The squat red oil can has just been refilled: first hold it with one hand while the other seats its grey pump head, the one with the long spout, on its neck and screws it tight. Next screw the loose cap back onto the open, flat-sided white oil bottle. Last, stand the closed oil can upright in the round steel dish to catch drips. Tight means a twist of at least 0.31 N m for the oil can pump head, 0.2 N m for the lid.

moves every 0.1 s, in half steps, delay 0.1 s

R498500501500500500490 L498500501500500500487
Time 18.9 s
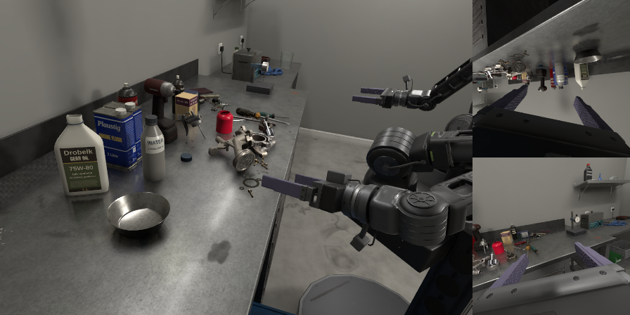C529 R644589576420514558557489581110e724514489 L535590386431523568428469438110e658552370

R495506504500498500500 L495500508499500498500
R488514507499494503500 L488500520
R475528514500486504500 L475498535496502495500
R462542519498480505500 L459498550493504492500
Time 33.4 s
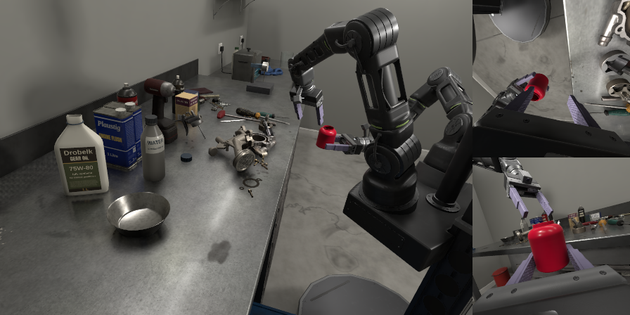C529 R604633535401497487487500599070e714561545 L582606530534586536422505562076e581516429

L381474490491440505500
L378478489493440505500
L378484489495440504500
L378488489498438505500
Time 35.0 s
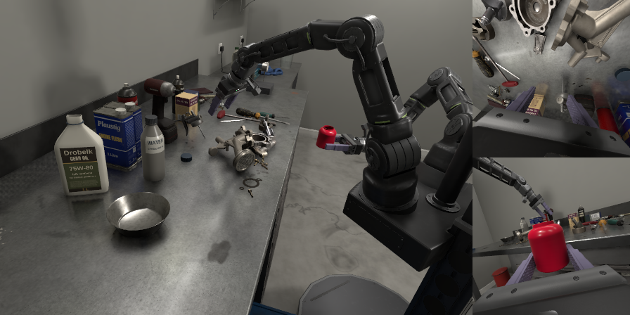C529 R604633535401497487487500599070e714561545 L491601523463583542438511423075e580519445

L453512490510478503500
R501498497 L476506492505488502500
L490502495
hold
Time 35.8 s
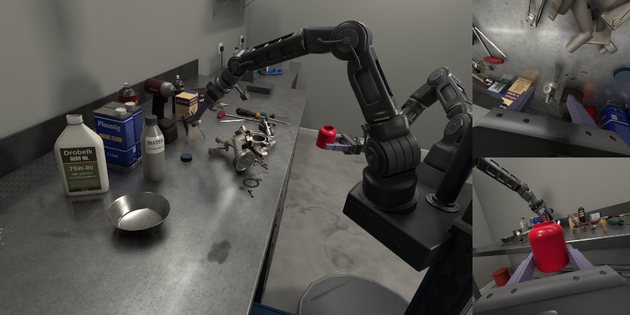C529 R604633535401497487487500599070e714561545 L479604521454579541453517414075e579523452

L504500499
hold
hold
hold
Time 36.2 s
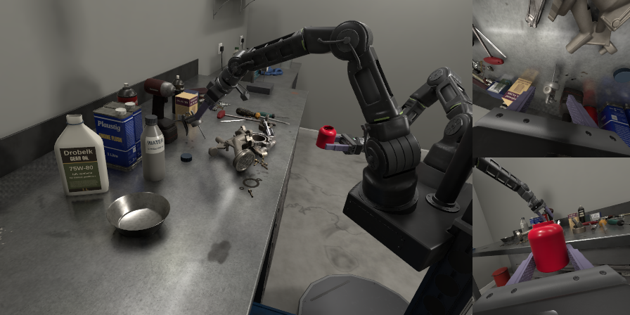C529 R604633535401497487487500599070e714561545 L479604521454579541453517414075e579523452

L498502501500500500493e503506514
L495508504e502510521
L490516508e495516526
L485524512501500502500e491522531
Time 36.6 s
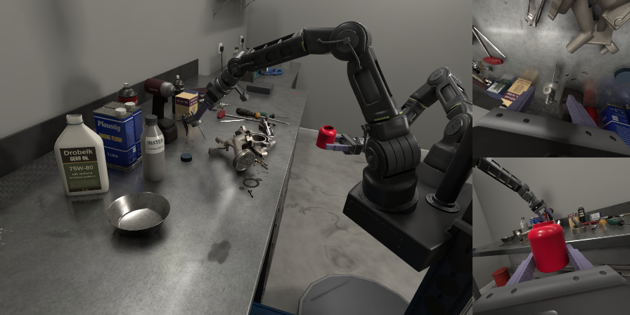C529 R604633535401497487487500599070e714561545 L478605522454579541453517414075e580524455

L479532517e486530535
L477536517e483534539
L479534519e483534534
L482528515
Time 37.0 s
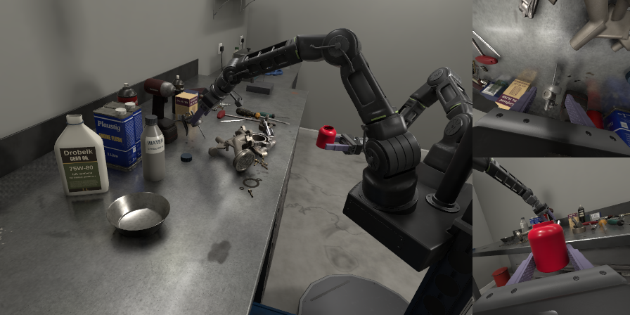C529 R604633535401497487487500599070e714561545 L475612525454579541452517414068e577530462

L488518509
L493510505
L497502503501500502500
hold
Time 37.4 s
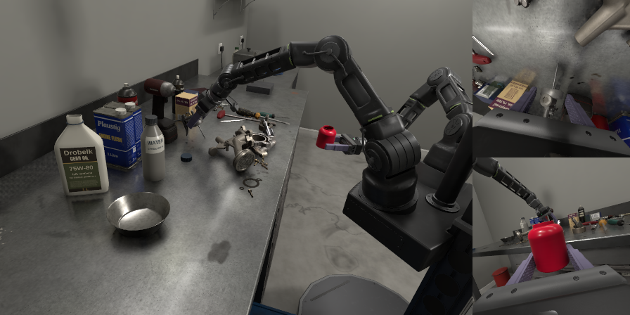C529 R604633535401497487487500599070e714561545 L471618528454579541452517414068e574535466

hold
L503498497500500500460
L501498497500500500460
L501498497500500500460
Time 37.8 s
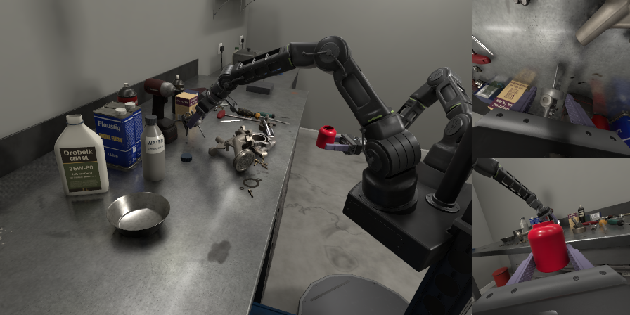C529 R604633535401497487487500599070e714561545 L471618528453578541452516414068e574535466

hold
hold
L502498499500500500460
L502498499500500500460
